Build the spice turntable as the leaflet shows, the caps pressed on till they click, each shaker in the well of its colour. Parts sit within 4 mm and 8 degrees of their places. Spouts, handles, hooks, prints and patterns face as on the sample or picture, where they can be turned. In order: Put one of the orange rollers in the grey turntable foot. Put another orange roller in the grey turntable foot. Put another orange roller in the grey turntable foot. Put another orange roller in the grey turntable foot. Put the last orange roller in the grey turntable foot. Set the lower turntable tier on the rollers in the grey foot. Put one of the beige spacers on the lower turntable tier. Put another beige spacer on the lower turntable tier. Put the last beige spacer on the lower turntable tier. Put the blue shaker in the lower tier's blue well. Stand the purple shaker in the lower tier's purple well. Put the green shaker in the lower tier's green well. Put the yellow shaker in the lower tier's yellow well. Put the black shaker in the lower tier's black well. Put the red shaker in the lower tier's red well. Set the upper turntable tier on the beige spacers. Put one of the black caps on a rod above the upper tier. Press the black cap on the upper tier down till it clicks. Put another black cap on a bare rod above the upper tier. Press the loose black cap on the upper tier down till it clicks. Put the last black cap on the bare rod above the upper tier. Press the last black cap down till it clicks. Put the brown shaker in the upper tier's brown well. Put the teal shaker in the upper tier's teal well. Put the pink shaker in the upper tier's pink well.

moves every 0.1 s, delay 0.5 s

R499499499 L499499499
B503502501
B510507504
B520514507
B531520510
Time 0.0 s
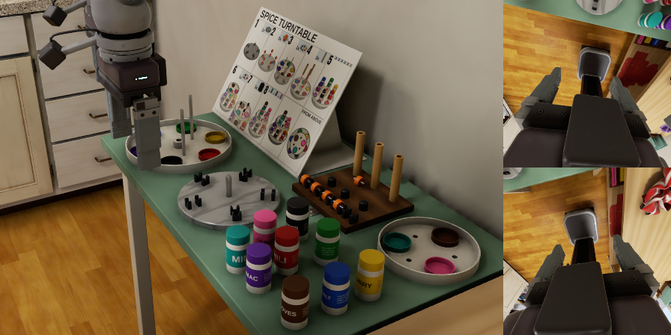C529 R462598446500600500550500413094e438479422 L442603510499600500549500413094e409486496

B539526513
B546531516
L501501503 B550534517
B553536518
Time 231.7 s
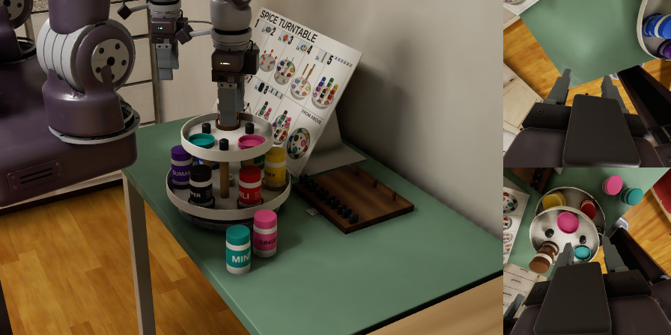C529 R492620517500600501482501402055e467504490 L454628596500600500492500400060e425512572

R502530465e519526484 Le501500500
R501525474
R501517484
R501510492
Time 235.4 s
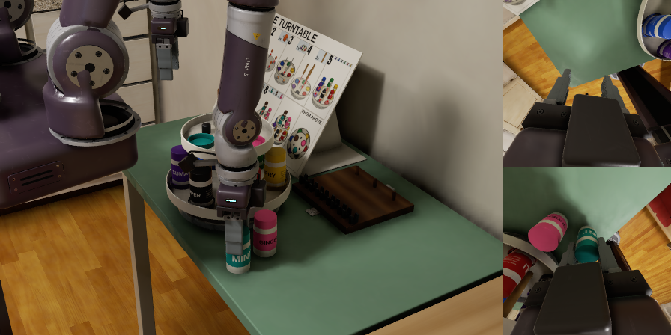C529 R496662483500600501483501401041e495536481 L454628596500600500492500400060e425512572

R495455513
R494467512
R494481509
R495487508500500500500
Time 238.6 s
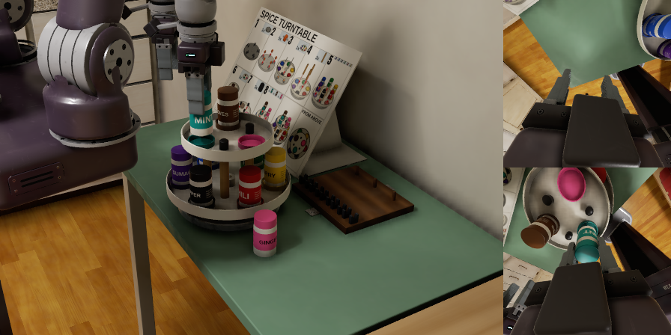C529 R477619530501600501483501401041e461501498 L454628596500600500492500400060e424512572

hold
R500500498
R499503498
R499507498
R499509499
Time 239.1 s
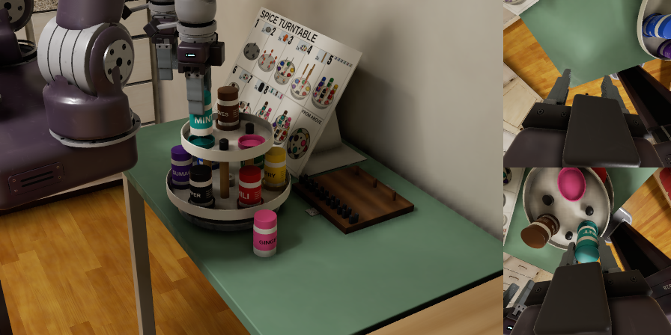C529 R477619530501600501483501401041e461501498 L454628596500600500492500400060e424513572

R499509499
R499507499
R499506499
R499503499
R500501499
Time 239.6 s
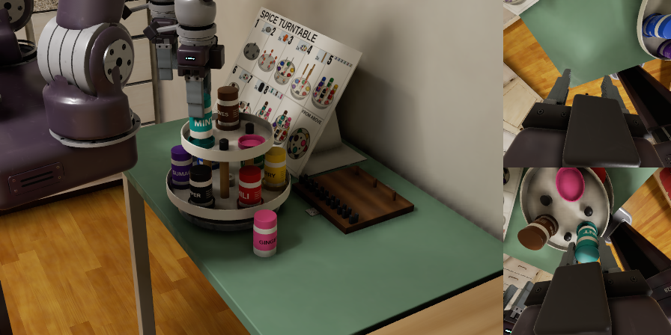C529 R477621529500600501483501401041e462502500 L454628596500600500492500400060e424513572

R500500499
hold
hold
R499500499500500500514
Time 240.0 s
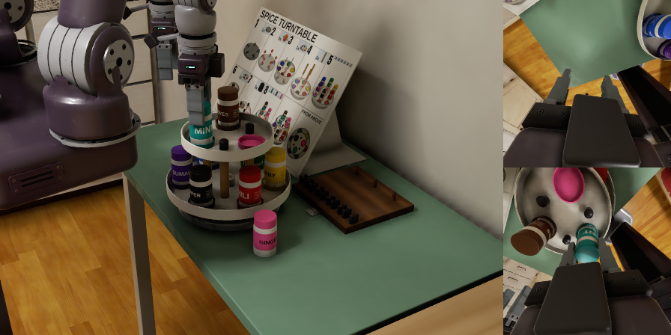C529 R477625529501600501483501401041e463504502 L454628597500600500492500400060e424513572

hold
hold
hold
hold
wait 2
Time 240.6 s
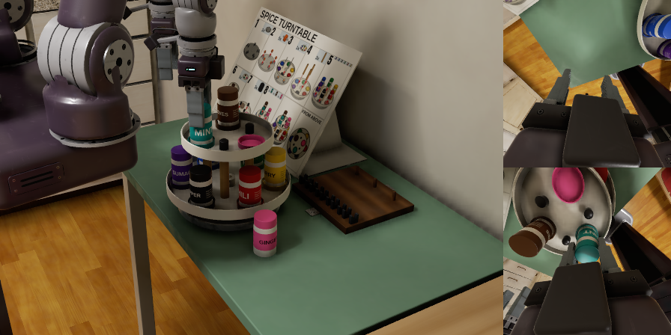C529 R477625529500600501483501401041e463505503 L454628596500600500492500400060e424513572

hold
R500494499
R499485499
R499480499
R499481499
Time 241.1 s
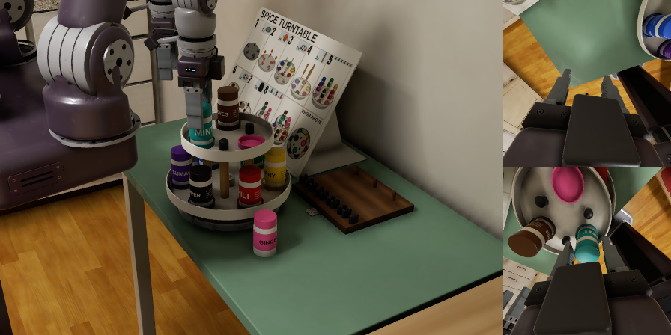C529 R477625529500600501483501401055e463505503 L454628597500600500492500400060e424513572

R503484495500499500500
R509487488500497500500
R514490483500496500500
R516495480500496500500
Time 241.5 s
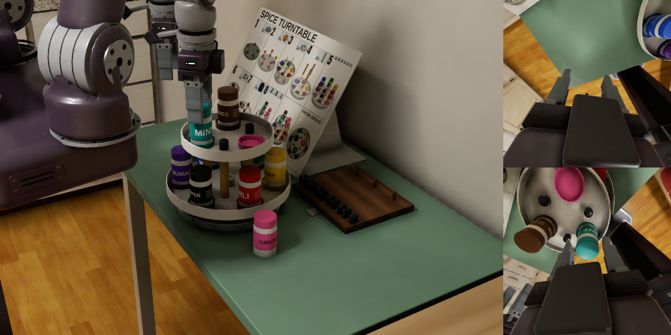C529 R477621529501600501483501401055e462503501 L454628597500600500492500400060e424513572

R515499480500497500500
R513501483499497500500
R513504483499496500500e506504494 Le501500500
R517509479499495499500
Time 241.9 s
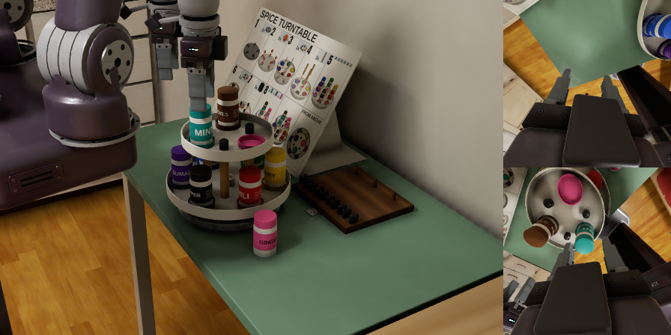C529 R479615526500600502486502401055e460499494 L454628597500600500492500400060e425513572

R522517474500495499500
R524527471500493499500
R524534471499492499500
R522538473499492499500
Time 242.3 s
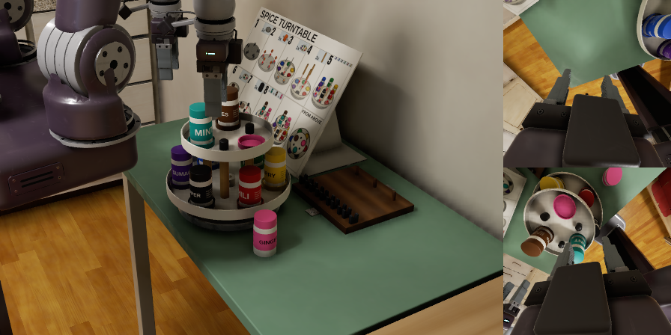C529 R486615518500600501491501400055e462498489 L454628596500600500492500400060e424513572

R520540475500492499500
R519541477500492499500
R516538480500493499500
R512532484500495499500
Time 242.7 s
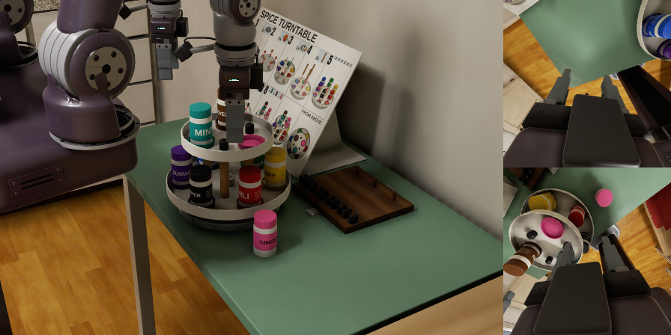C529 R495624508500600501501501400055e471502489 L454628596500600500492500400060e425512572

R507524489500496499500
R502516494500497499500
R500509497
R499505499
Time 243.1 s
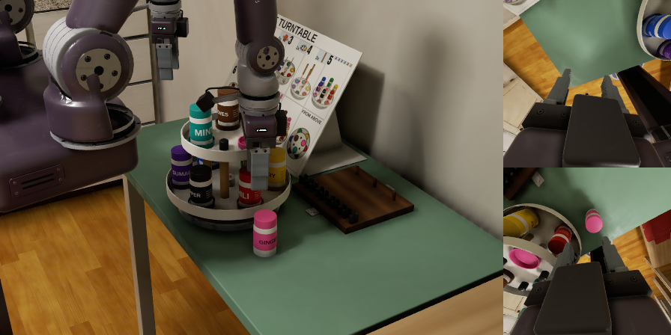C529 R505641498499600501512501401055e490514490 L454628596500600500492500400060e425512572

hold
hold
hold
hold
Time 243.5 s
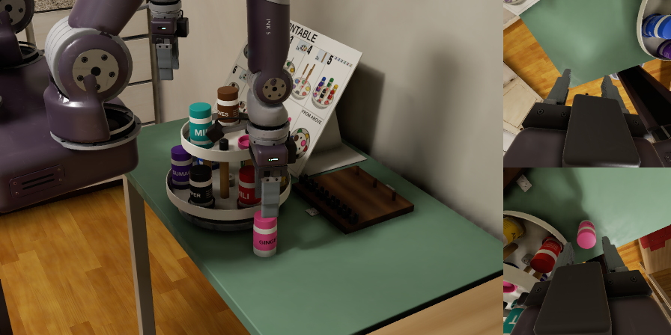C529 R508651494500600501518501402055e497524489 L454628596500600500492500400060e424512572

hold
R498500501
hold
R499499500
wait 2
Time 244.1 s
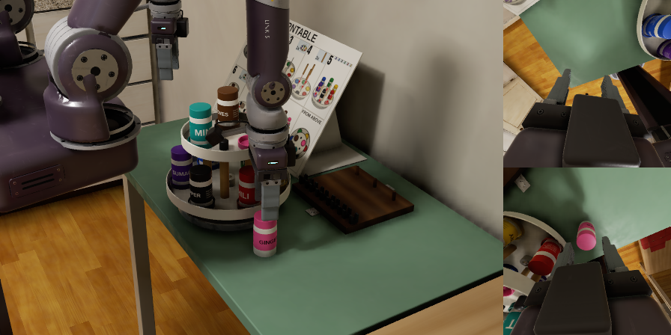C529 R508652494500600501518501402055e497526489 L454628596500600500492500400060e425512572

R499507500
R499514500499500500500
R499517500
R500518500
R499515500
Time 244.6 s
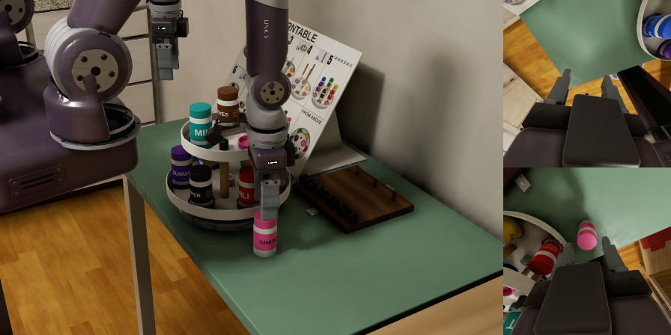C529 R508652494500600501518501402055e497526489 L454628596500600500492500400060e425512572

R499510499
R499505499
hold
R499499500
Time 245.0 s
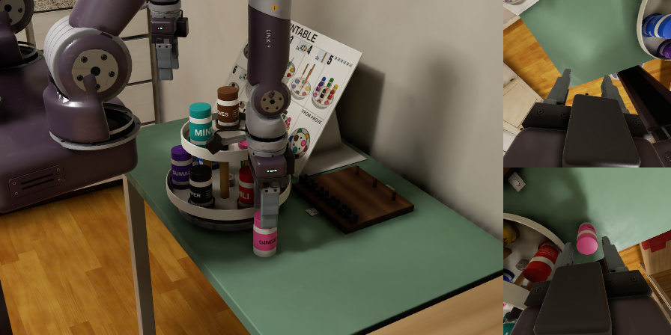C529 R508657495500600500518500402055e500530491 L454628596500600500492500400060e425512572

R499499500500501499480
hold
R499499500500500500500
hold
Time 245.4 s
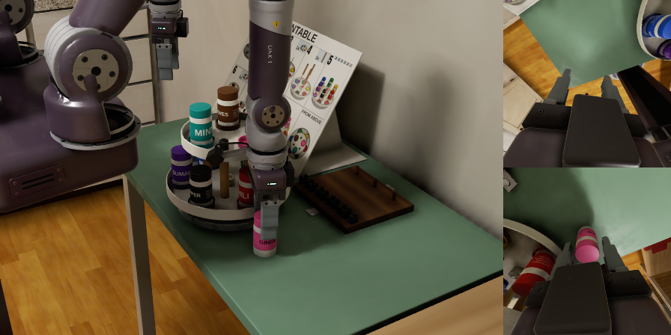C529 R508662495500600500518500402055e500536491 L454628596500600500492500400060e425512572

hold
hold
R499493499
R500486499
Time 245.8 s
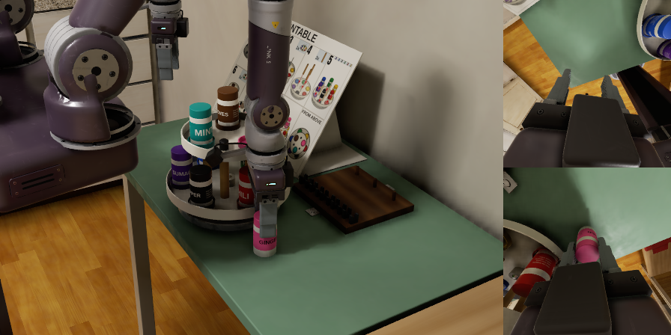C529 R507662495501600500517500401041e500536491 L454628596500600500492500400060e425512572

R499479501
R498475502
R498476503e501477504 Le500500499
R498479504e502480505 Le499501500
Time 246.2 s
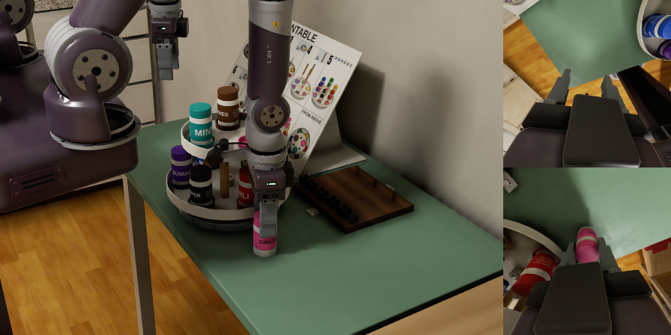C529 R507662495500600500517500401041e500536491 L454628596500600500492500400060e425512572

R498481505
R498481505
R497481504
R498477505
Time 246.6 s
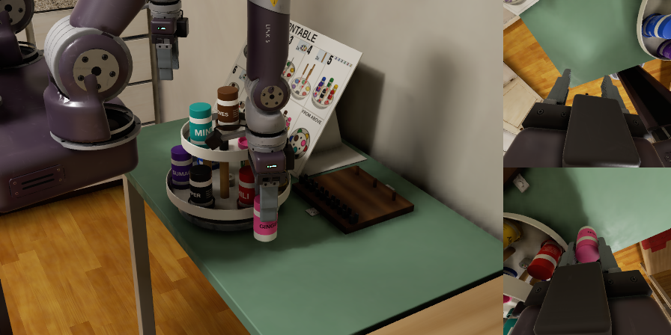C529 R508652495501600500517500401041e499528491 L454628596500600500492500400060e425512572

R498473507
R498476506
R498480506
R498476510e478487495
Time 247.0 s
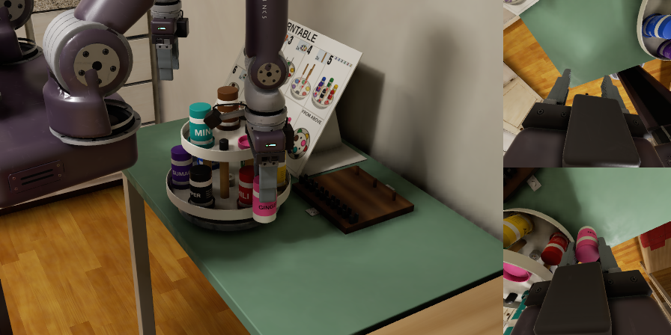C529 R507644498501600501517501401041e498519492 L454629596500600500492500400060e424513572

R497469515e471483493
R494464522e468482494
R493465528e472485498
R494474529501500501500e482492502
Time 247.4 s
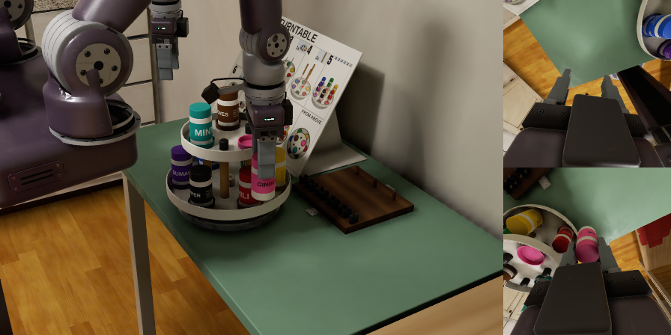C529 R506634500501600500517499401041e490511491 L454628596500600500492500400060e424513572

R495485527e491498507
R496494523e496501508
R496498520
R495501522
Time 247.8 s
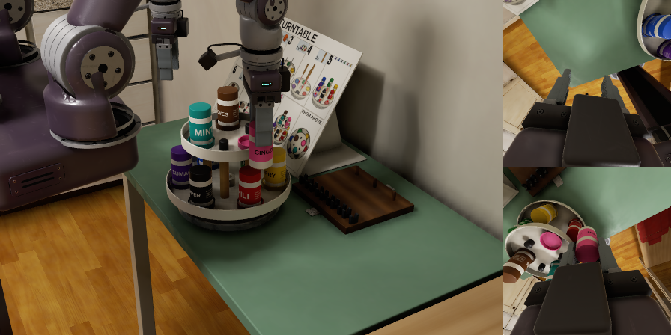C529 R505621508501600499517499401041e478504489 L454628596500600500492500400060e424513571

R494502525
R495505519
R497506510501499500500
R499505503
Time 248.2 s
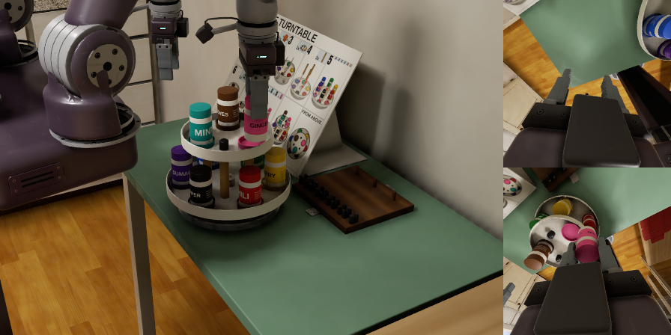C529 R503616519500600500517500401041e473502491 L454629597500600500492500400060e424513572

R500503500
hold
hold
hold
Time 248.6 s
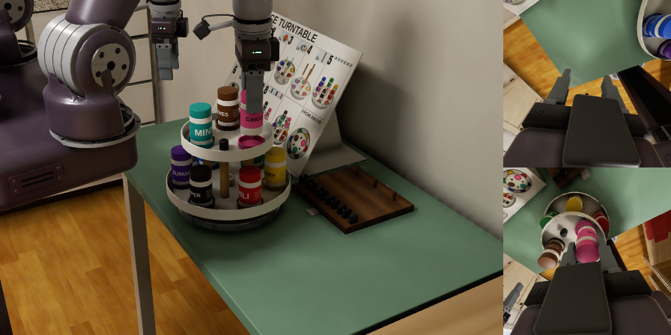C529 R501617528500600500517500401041e473504497 L454628597500600500492500400060e424513571

R499503499
R499508499
R500510499
R500509500
R499507499
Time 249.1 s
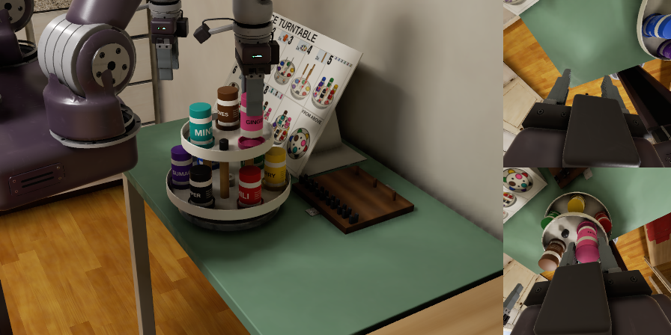C529 R501619528500600501518501402041e474505498 L454628596500600500492500400060e424513571

R499506499
R499504499
hold
R499501499
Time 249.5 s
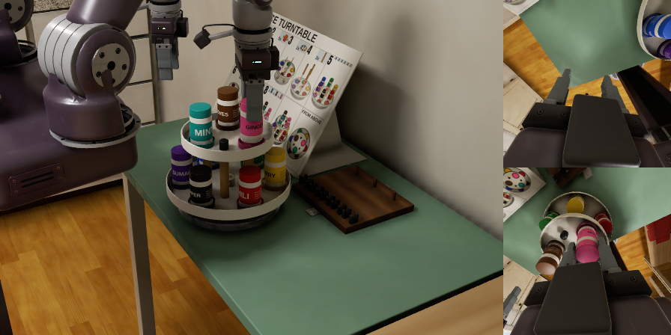C529 R501622528500600500518500402041e475506500 L454628596500600500492500400060e424513571

hold
hold
R500499499
hold
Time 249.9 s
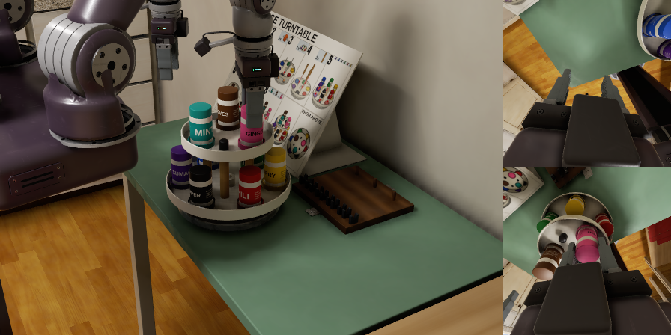C529 R501625528500600500518500402041e477508501 L454628596500600500492500400060e424513571

hold
hold
R499500500500500500514
hold
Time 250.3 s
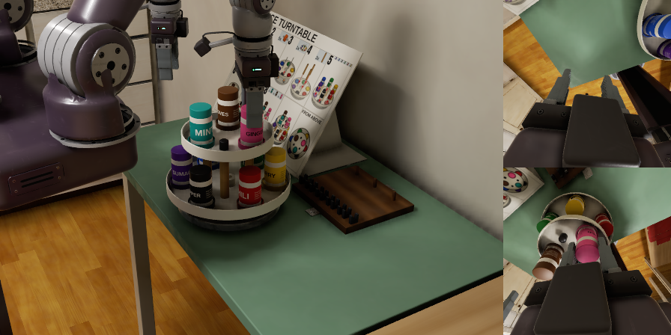C529 R501625528500600500518500402041e477508501 L454628596500600500492500400060e424513572

hold
R499499499
hold
R499493499
